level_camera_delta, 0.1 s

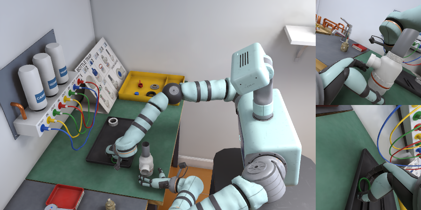R -195 973 900, 10 96 26, -83 -6 56, 36, tips 12 12 105, 18 61 106, 3 59 106. L -35 964 806, -45 32 84, 88 0 47, 80, tips 13 7 104, 17 -86 105, 4 -85 105. Base. Camera 991, 0 60 80, 100 0 0

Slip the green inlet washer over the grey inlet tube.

R500500500500500500485t500501500i500499500m500498499 L500500500500500500501t500501500i500499500m500500500 B500500500
